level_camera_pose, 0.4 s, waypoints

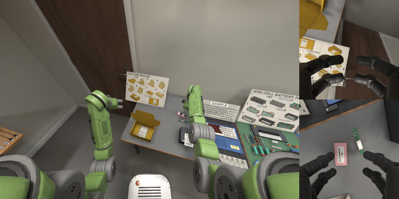R 302 720 493, -1 100 1, -54 0 -84, 54, tips 18 -35 146, 18 35 146, -18 35 146, -18 -34 146. L -235 526 418, -5 82 57, -100 -1 -8, 19, tips 19 17 130, 18 -18 130, -18 -17 130, -18 17 130. Base. Camera 818, 0 75 66, 100 0 0
R575680373499600501446500416054t500500500i500500500m500500500r500500500 L441632355495582557400499492019t500500500i500500500m500500500r500500500 B500500500

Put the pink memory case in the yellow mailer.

R574681375500600500446500416054 L440633356495582557400500492019 B535516499
